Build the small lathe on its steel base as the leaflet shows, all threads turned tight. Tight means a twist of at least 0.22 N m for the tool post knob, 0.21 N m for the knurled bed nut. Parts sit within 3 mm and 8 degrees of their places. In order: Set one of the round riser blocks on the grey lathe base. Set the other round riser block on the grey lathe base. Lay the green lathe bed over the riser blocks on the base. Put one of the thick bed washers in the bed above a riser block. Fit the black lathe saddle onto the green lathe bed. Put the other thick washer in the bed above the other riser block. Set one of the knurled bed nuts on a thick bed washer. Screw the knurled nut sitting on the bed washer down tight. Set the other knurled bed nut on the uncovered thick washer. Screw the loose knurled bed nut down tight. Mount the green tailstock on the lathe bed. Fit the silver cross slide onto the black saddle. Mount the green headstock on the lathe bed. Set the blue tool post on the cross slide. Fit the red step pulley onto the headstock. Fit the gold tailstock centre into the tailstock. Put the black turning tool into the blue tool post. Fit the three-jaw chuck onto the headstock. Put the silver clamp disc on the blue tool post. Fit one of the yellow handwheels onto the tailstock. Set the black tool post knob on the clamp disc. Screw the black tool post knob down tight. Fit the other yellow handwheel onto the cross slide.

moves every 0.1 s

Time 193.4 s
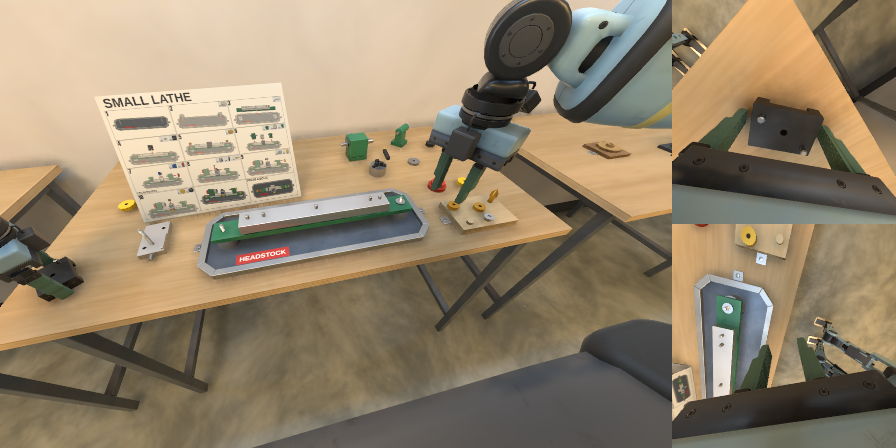C546 R550559334500600500564500423037e617515295 L353604316500600501423499564098e364538240 E487546

L500500500500500500460
L500500500500500500460
L500500500500500500460
L500500500500500500460
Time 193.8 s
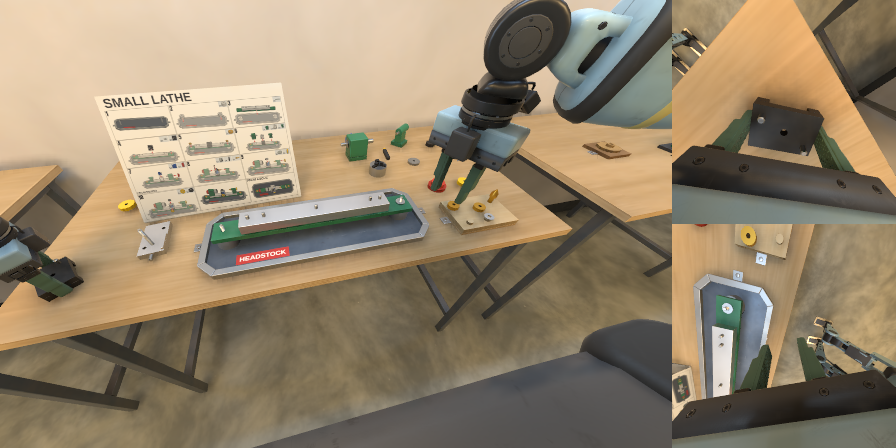C546 R550560334500600500564500423037e617515295 L353604316500600501423499564080e364538240 E487546

L500500500500500500490
L500500500500500500490
L500500500500500500490
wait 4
L500491500
L502481499500501500500
L512472498500506500500
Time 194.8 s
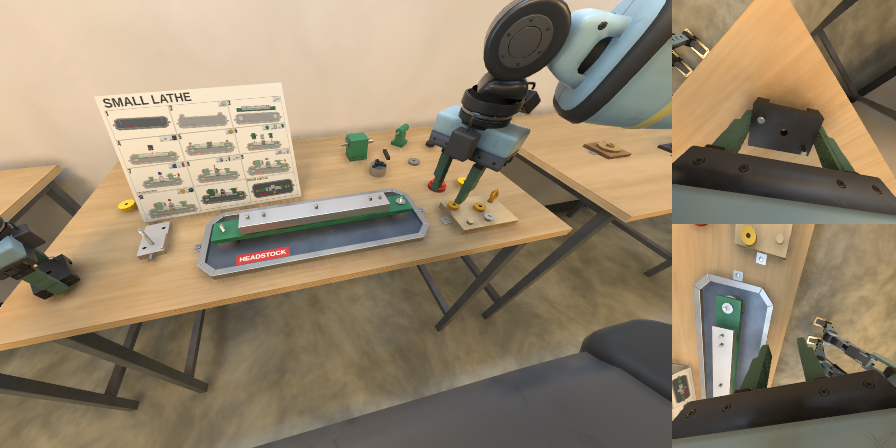C546 R550560334500600500564500423037e617515295 L353600316500600501423499564080e364537239 E487546

L524469495500512500500
L537468493500518500500
L545470492500522500500
L549472491499524500500e499489495
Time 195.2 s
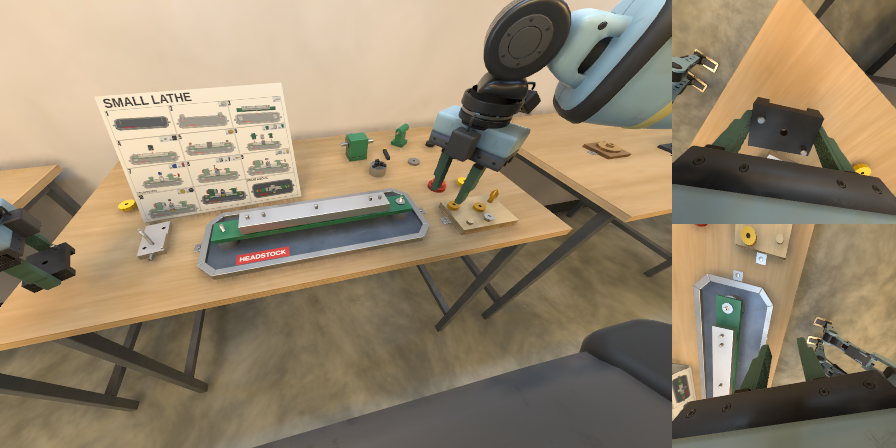C546 R550560334500600500564500423037e617515295 L367587313500600501441499581080e362533236 E487546

L549474491499524500500e501488500
L547475492500523500500e502489503
L541478493500520500500
L530485494499515500500
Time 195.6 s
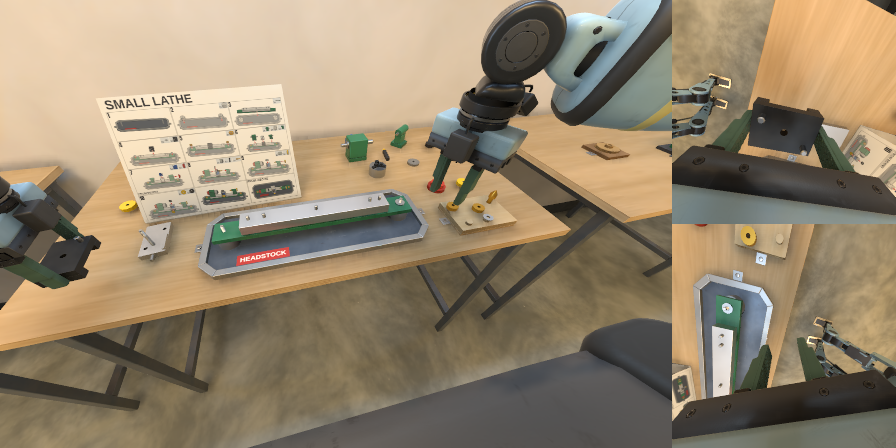C546 R550561334500600500564500423037e617515295 L386578310499600501470499595080e363529236 E487546

L518491497499509499500
L509495499500504499500
hold
hold
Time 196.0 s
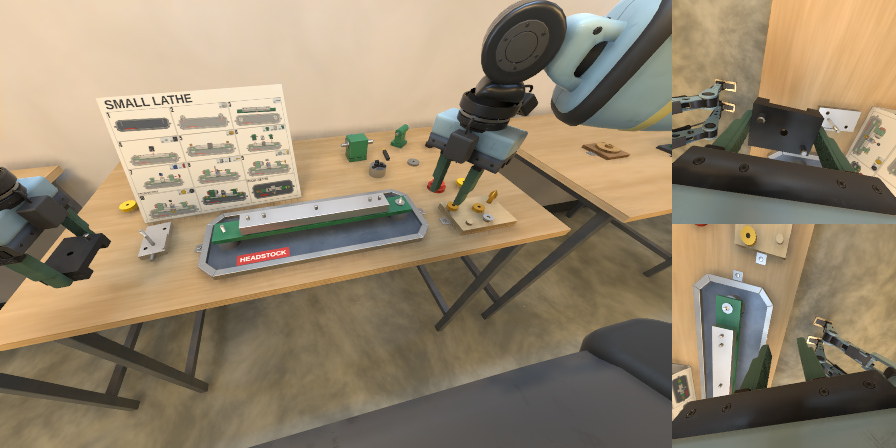C546 R550560334500600500564500423037e617515295 L391576309500600500478500598080e363529237 E487546

L499500500500500500500
hold
B501498500
B502495500
B502492500
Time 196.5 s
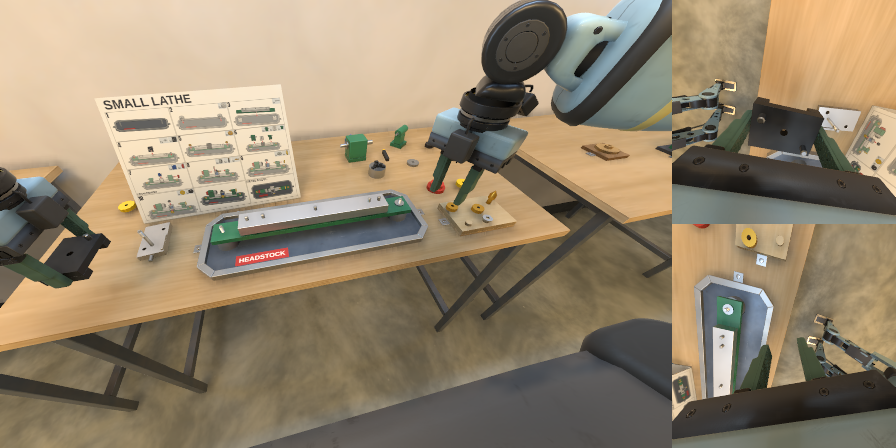C546 R550560334500600500564500423037e617515295 L391576309500600500478500598080e363529237 E487546

B502489500
B503486500
B504483500
B505480500
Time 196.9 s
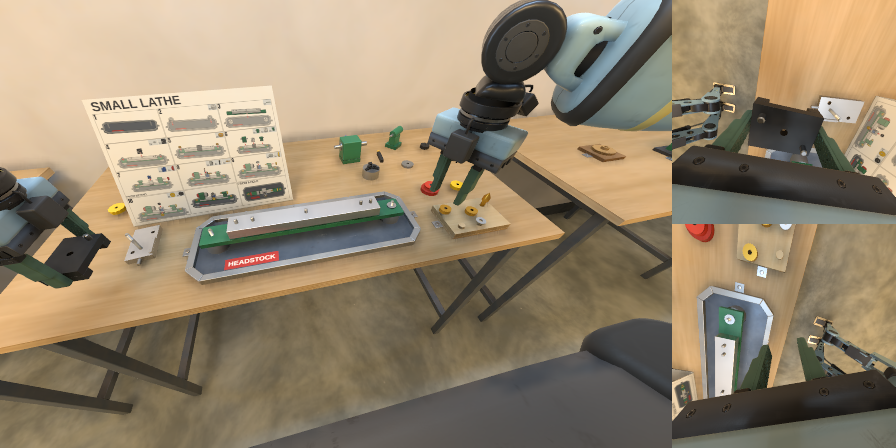C546 R550560334500600500564500423037e616515295 L391576309500600500478500598080e362529237 E487546

B506477500
B506474500
L501499500 B506472500
B507470500
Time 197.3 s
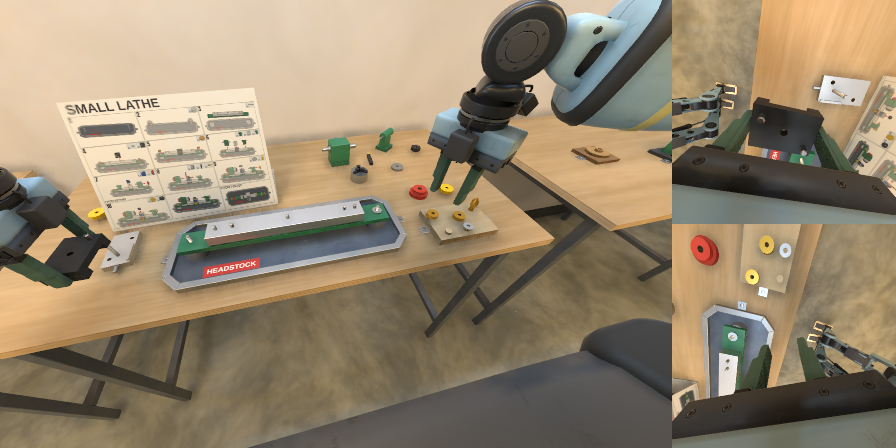C546 R550560334500600500564500423037e615515294 L391576309500600500478500598080e362529237 E487546

B507468500
B508466500
B508464500
B509463500
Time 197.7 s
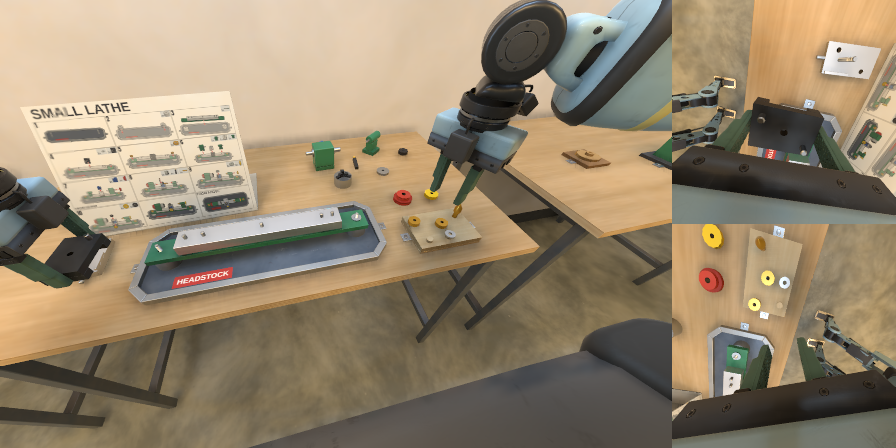C546 R550560334500600500564500423037e617515295 L391576309500600500478500598080e363529237 E487546

B509462500
B509461500
B509461500
B509460500
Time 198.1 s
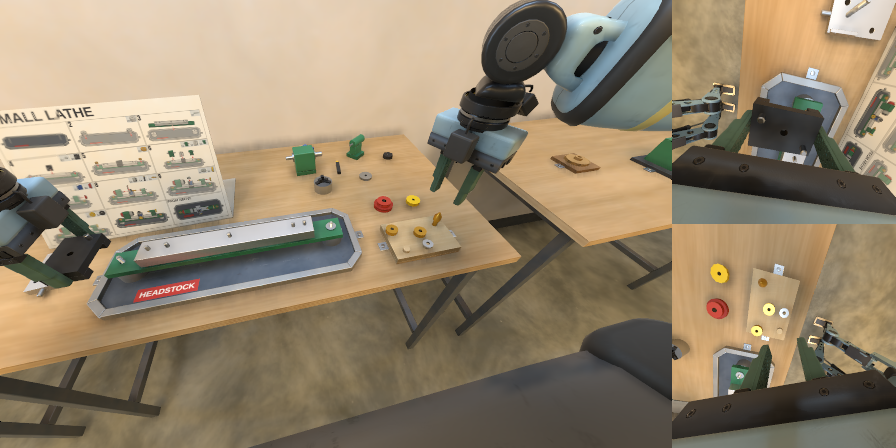C546 R550560334500600500564500423037e617515295 L391576309500600500478500598080e363529237 E487546

B509460500
B509460500
B509461500
B509462500
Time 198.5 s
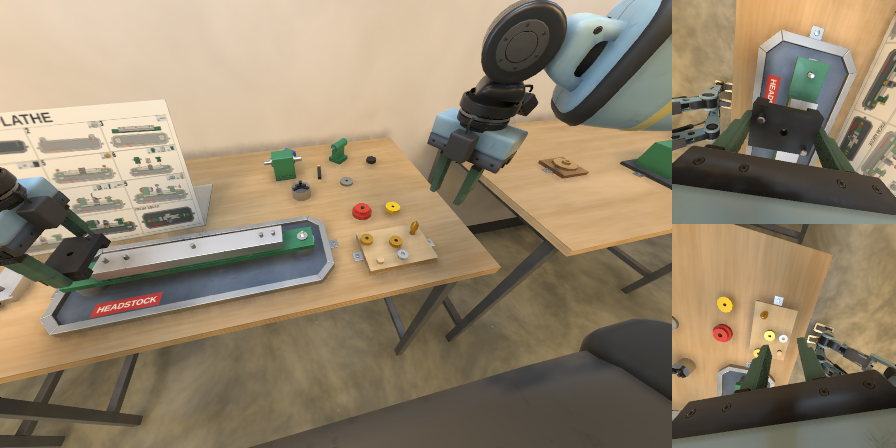C546 R550560334500600500564500423037e615515294 L391576309500600500478500598080e361529236 E487546

B509462500
B508464500
B508465500
B507467500
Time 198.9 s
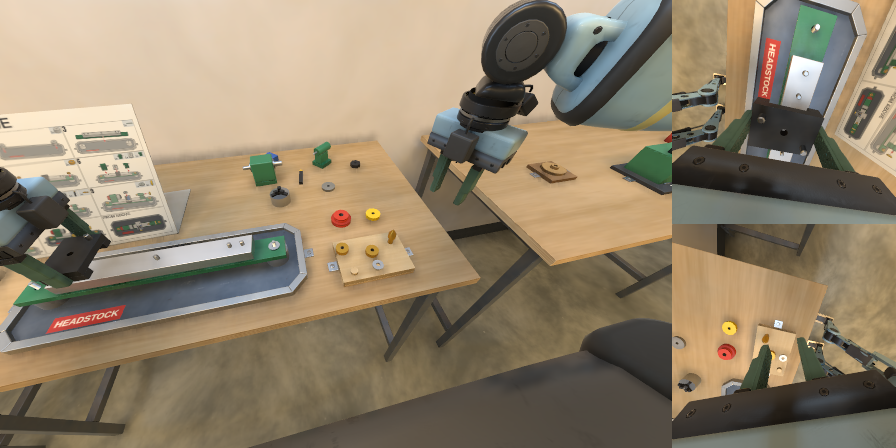C546 R550560334500600500564500423037e615515294 L391576309500600500478500598080e361529237 E487546

B507469500
B507472500
B506474500
B505476500
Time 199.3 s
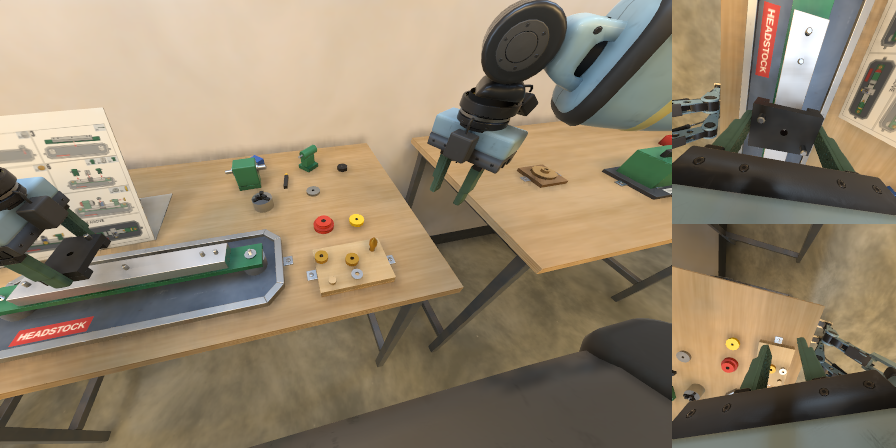C546 R550561334500600500564500423037e615515294 L391576309500600500478500598080e362529237 E487546

B505479500
B504481500
B504484500
B503488500
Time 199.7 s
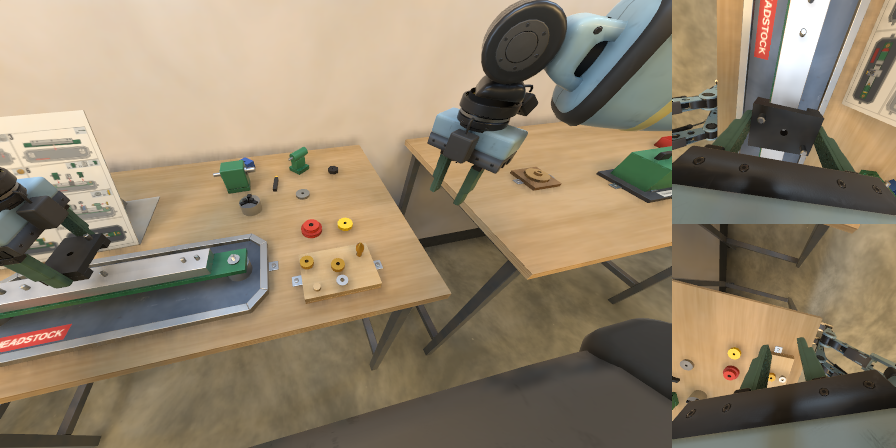C546 R550561334500600500564500423037e616515295 L391576309500600500478500598080e362529237 E487546

B502491500
B501494500
hold
hold
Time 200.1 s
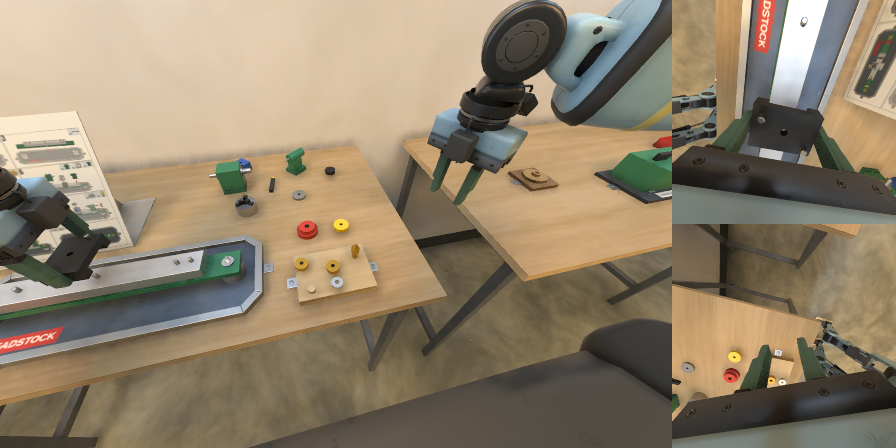C546 R550561334500600500564500423037e616515295 L391576309500600500478500598080e363529237 E487546

hold
L501506499
L503512499
L503516499
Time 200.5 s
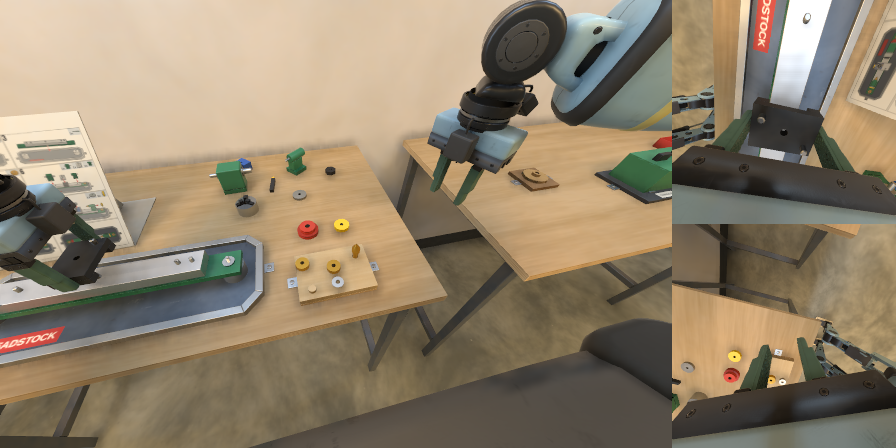C546 R550560334500600500564500423037e617515295 L392579309500600500478500598080e363530237 E487546

L502516500
L500511500
L500504500
L500500500
hold
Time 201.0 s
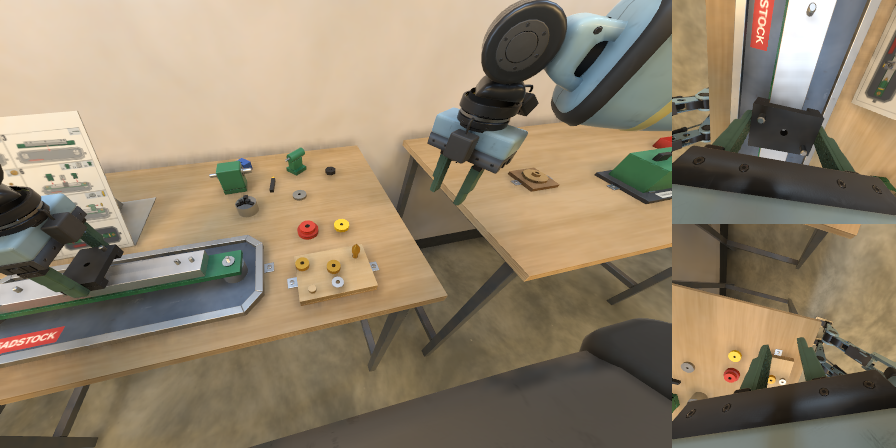C546 R550560334500600500564500423037e617515295 L392583309500600500478500598080e363531237 E487546

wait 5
L500499499
hold
hold
hold
L498503499
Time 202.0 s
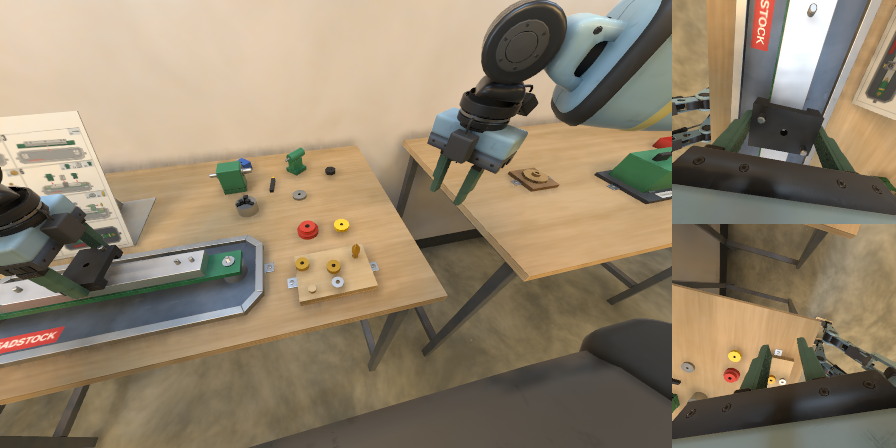C546 R550560334500600500564500423037e617515295 L392583308500600500478500598080e363531237 E487546

L496506497500500499500
L497509497
L499509499
L500509500
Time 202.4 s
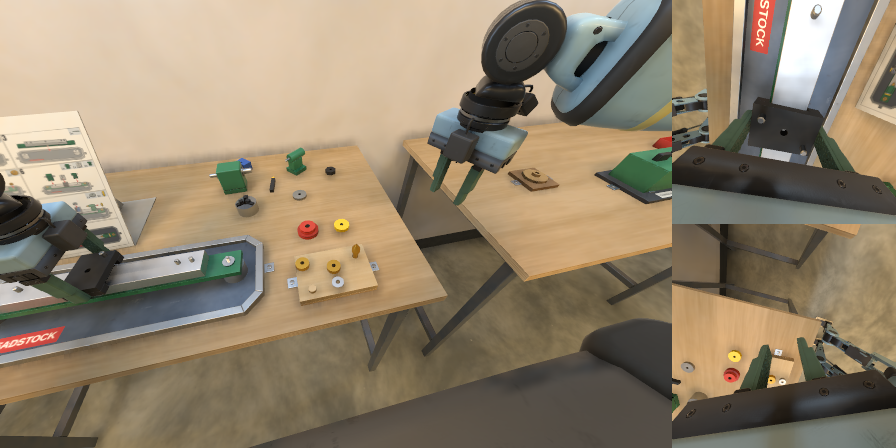C546 R550560334500600500564500423037e617515295 L391587307501600500478500598080e362533236 E487546

L500508500
L500510500
L500512500
hold
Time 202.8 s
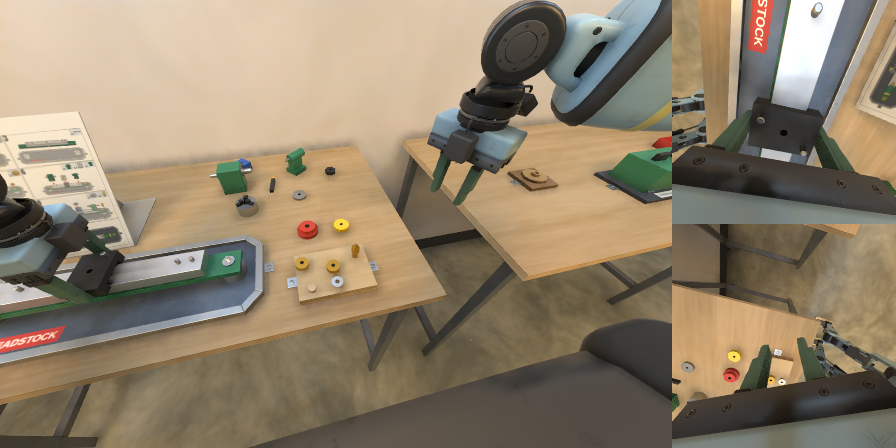C545 R550561334500600500564500423037e616515296 L391587308501600502478498598080e362533236 E487546

hold
L500507500
L500503500
L500502499
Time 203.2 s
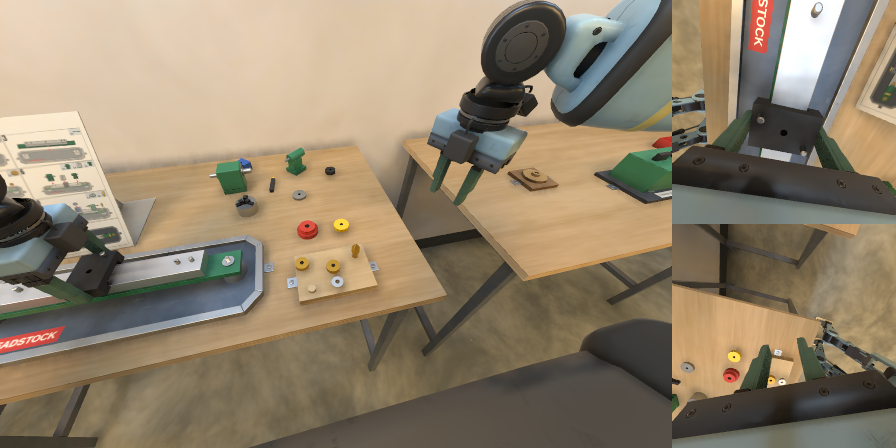C546 R550561334500600500564500423037e617515295 L391587308501600501478499598080e362533235 E487546

hold
hold
L501503498
L502502499
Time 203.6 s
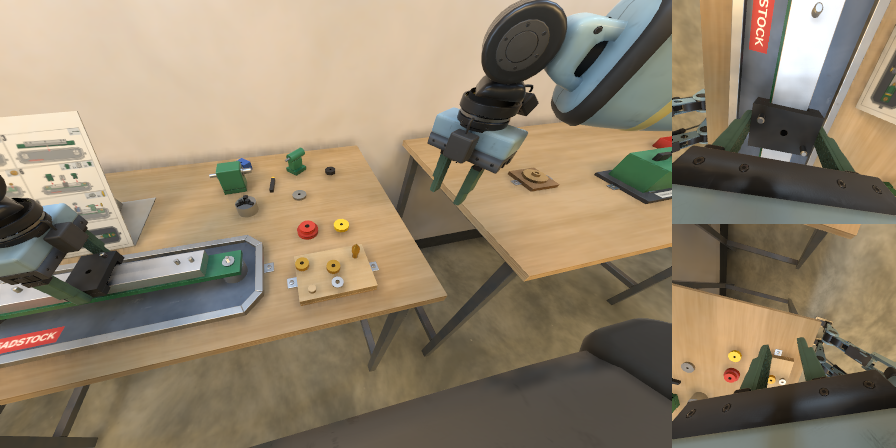C546 R550560334500600500564500423037e617515295 L391587307501600501478499598080e362533235 E487546

L502502500
hold
L501503502
L500503502
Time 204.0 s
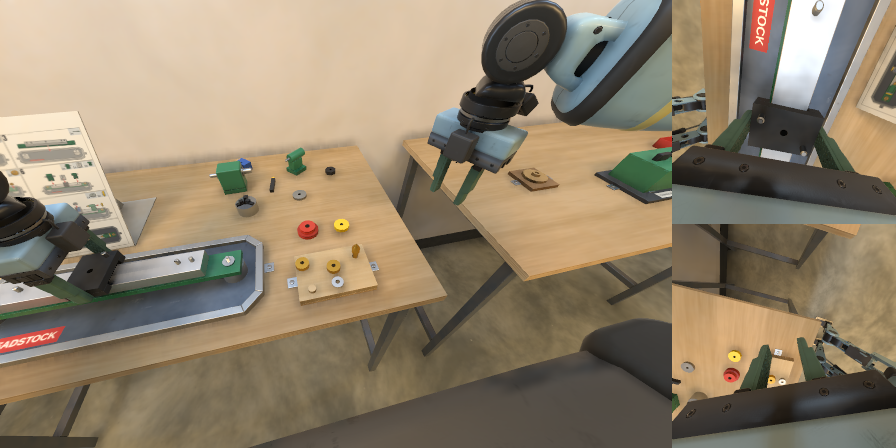C546 R550560334500600500564500423037e617515295 L391587308501600501478499598080e362533236 E487546

L499503502
L498503501
L498502501
L499501500
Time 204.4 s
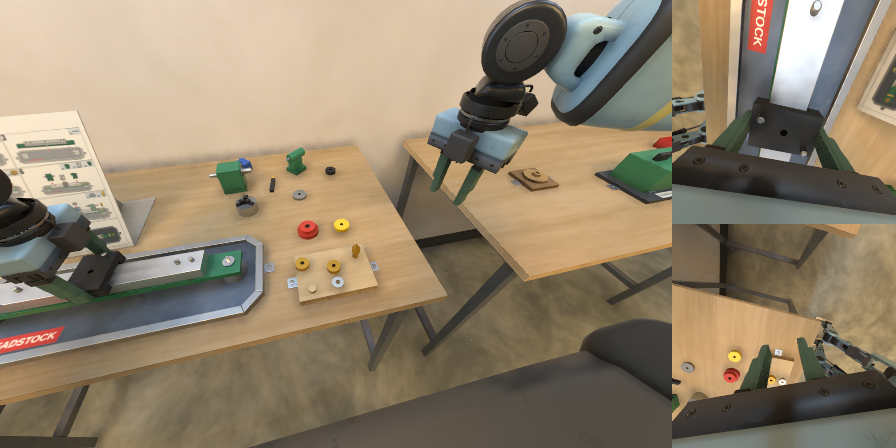C546 R550560334500600500564500423037e617515295 L391588308501600500478501598080e362534236 E487546

L499499499
L499499498
L499499498
L499499498
L500499497
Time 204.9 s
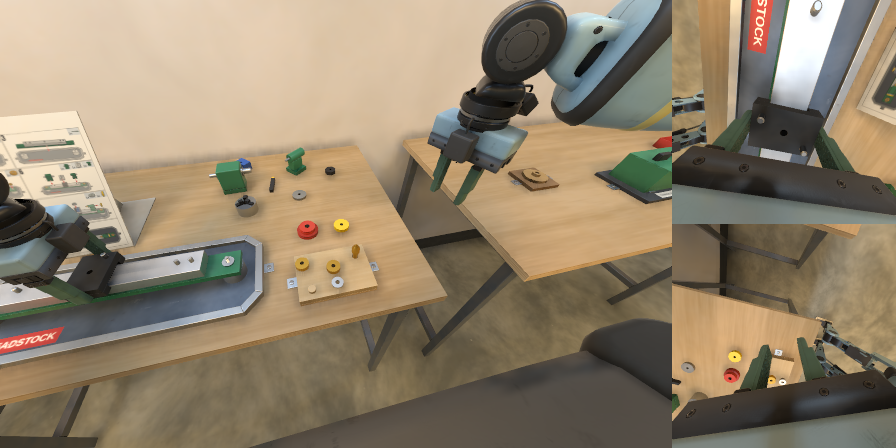C546 R550560334500600500564500423037e617515295 L391588307501600501478500598080e362534235 E487546

L500499498
L501499499
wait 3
L501501499
L500502499
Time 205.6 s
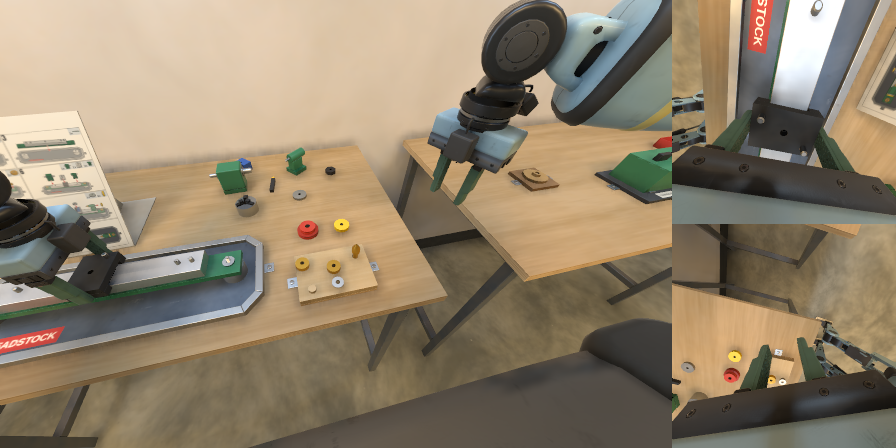C546 R550560334500600500564500423037e617515295 L391588308501600501478500598080e362534236 E487546

hold
hold
hold
L500503499
L500505499
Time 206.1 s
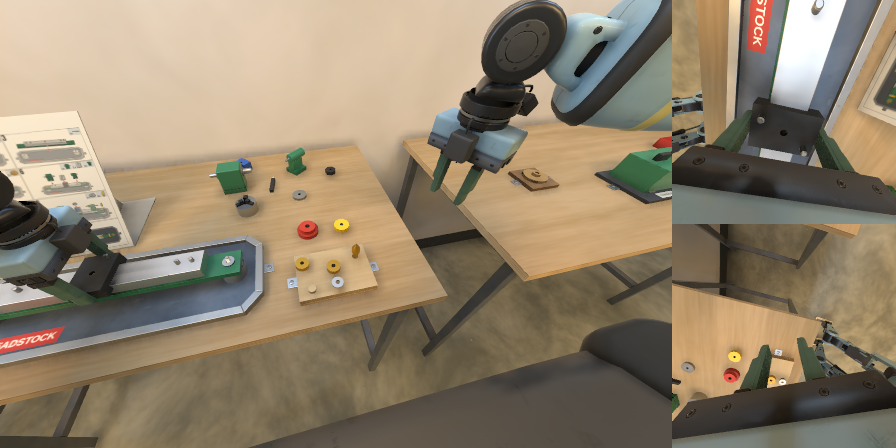C546 R550560334500600500564500423037e617515295 L391589308501600500478500598080e362534236 E487546

L500504500
hold
hold
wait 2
L500500499501500500513
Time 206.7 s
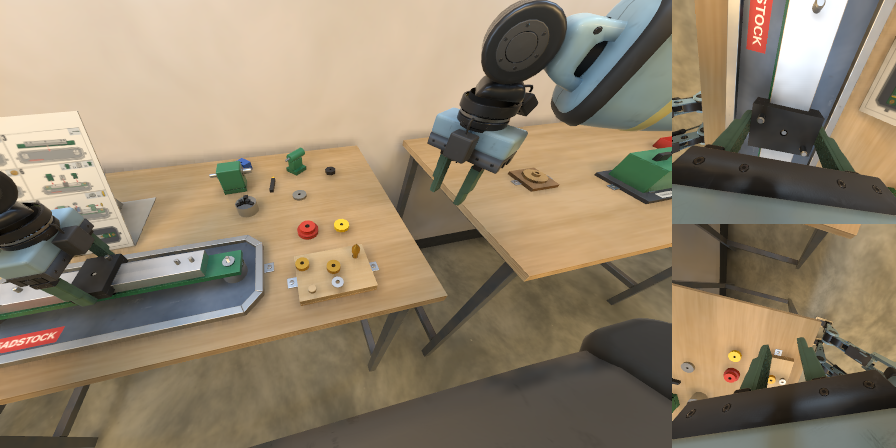C546 R550560334500600500564500423037e617515295 L391590308501600500478500598080e362534236 E487546

hold
L500500500
Le500497500
R501500500 L500499501
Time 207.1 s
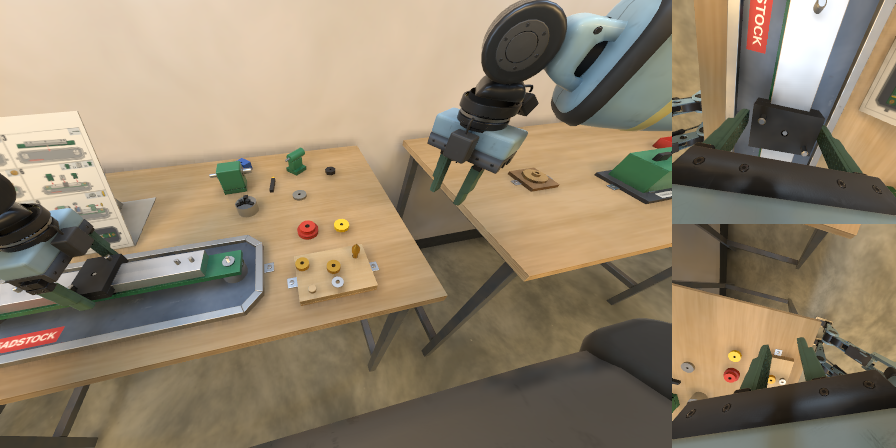C546 R550560334500600500564500423037e617515295 L391590307501600501478500598093e362534235 E487546

R507500502 L500490500
R515500503 L501481500
R524500505 L503479500500499500500
R530500506 L508482500499497500460
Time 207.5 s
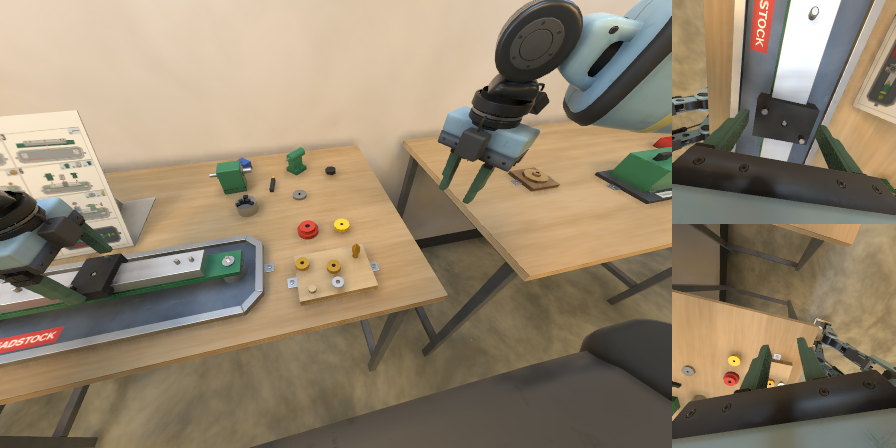C546 R556560335500600500564500423037e620517293 L391584308501600501478499597093e362532236 E487546

R525500505 L524487501499493500460
R516500503 L540492502500489500460e507491516
R507500502 L551496501500486500470
L555498501499484500500
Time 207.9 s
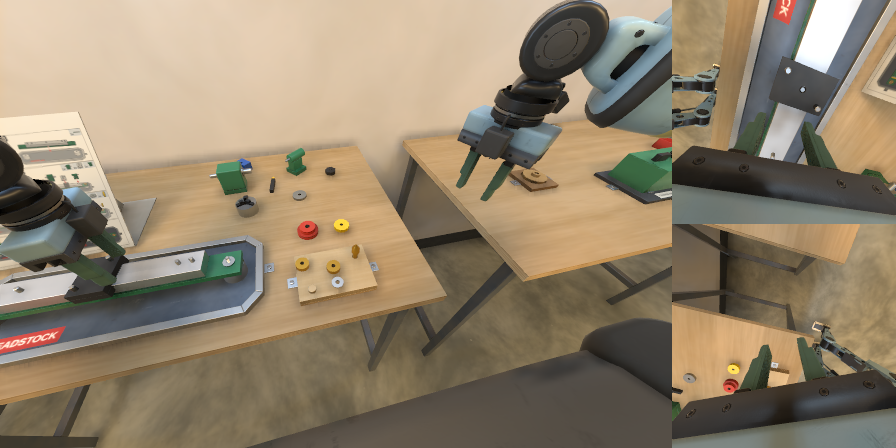C546 R564561337500600500564500423037e624519290 L406580308501600501464499593043e365529242 E487546

L556501502499484499500
L556501502500484499500
R500500500 L557501502500484500500e522493533
L557501502500484500500e527491535
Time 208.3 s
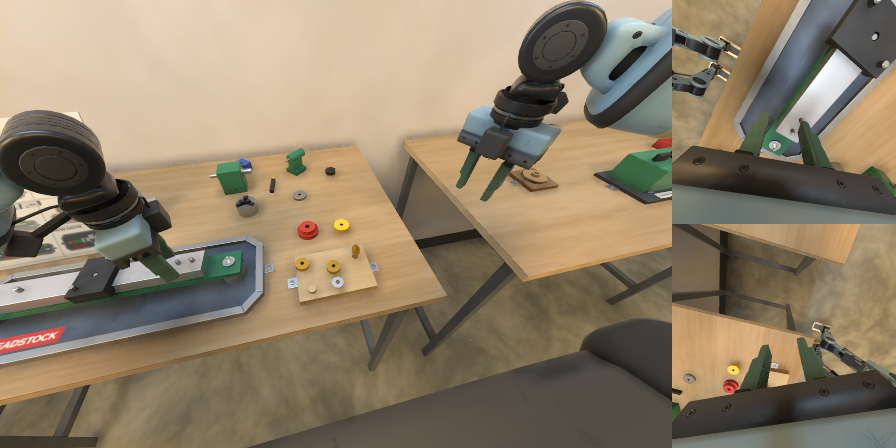C546 R564561337500600500564500423037e624519290 L430580309500600501443500582042e373527256 E487546

L557501502499483500500e530493535
L556501502500483499500e532494533
L556502502500484499500
L556501501500484499500
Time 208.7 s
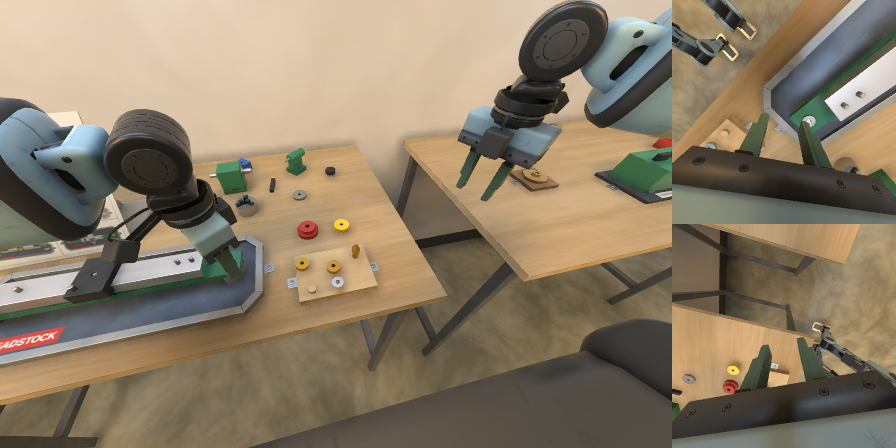C546 R564561337500600500564500423037e624519290 L454581309500600500425500566042e388524271 E487546

L556500502500484499500
L556502502500484500500e545494527
L556503502499484500500
L556503501500484500500
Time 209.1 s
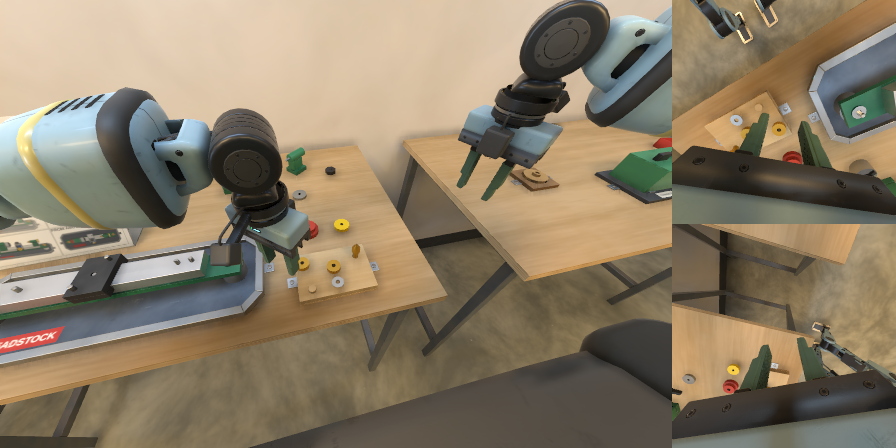C546 R564560337500600500564500423037e624519289 L478581310500600500411500546042e407522282 E487546

L553506501500484499500
L549509501500486499500
L535512501500490500500
L522514501500494500500e521504505
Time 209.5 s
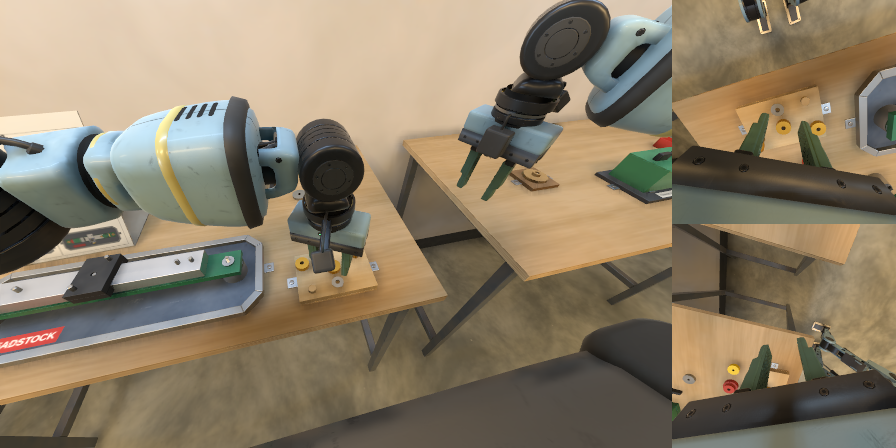C546 R564560337500600500564500423037e623519289 L498585310499600500404499528042e425525289 E487546

L509510501
L502505500
hold
hold
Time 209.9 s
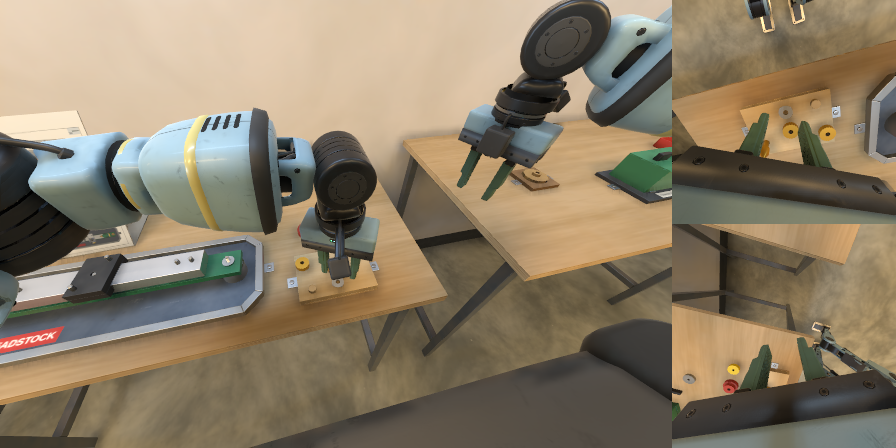C546 R564560337500600500564500423037e624519289 L501587311500600500403500525042e427525289 E487546

hold
hold
L498510501
L497520502
L498525501500499500500
